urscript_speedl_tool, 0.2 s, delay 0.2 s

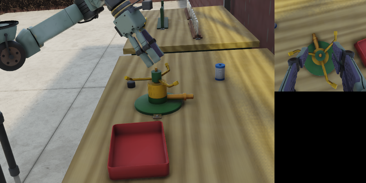R 29 271 852, 52 83 -21, -37 0 -93, 54. Base. Camera 431, -3 41 91, 100 8 0

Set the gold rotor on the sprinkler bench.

speedl(in_tool([-0.047, 0.000, 0.069, 0.00, 0.00, 0.00]), a=5)
rq_move(157)
set_base([0.000, 0.000, 0.00])
